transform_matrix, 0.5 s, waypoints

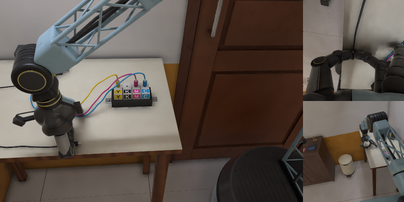R 898 56 8, -13 -5 -99, 12 -99 3, 6, tips 0 -17 158, 30 116 164, 0 12 160, -30 118 163. Base. Camera 744 563 634, -10 -73 -67, -99 9 5
matrix: 0.985 0.119 -0.128 0.898 0.113 -0.992 -0.050 0.056 -0.133 0.035 -0.990 0.008; gripper: 0.006; thumb: 0.000 -0.017 0.158; index: 0.030 0.116 0.164; middle: 0.000 0.012 0.160; ring: -0.030 0.118 0.163
base: 0.000 0.000 0.000

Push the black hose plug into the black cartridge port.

matrix: 0.987 0.114 -0.111 0.898 0.109 -0.993 -0.052 0.057 -0.116 0.039 -0.992 0.060; gripper: 0.000; thumb: 0.000 -0.009 0.154; index: 0.030 0.111 0.167; middle: 0.000 -0.001 0.153; ring: -0.030 0.118 0.164
